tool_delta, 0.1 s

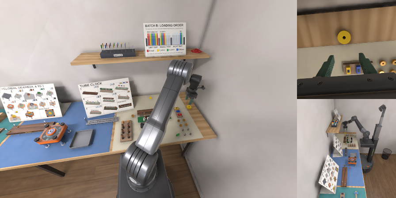R 369 622 676, -1 100 0, 15 0 -99, 60. Base. Head -9 41. Camera 723, 0 66 75, 100 0 0

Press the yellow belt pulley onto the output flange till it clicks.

R527494525500500501500
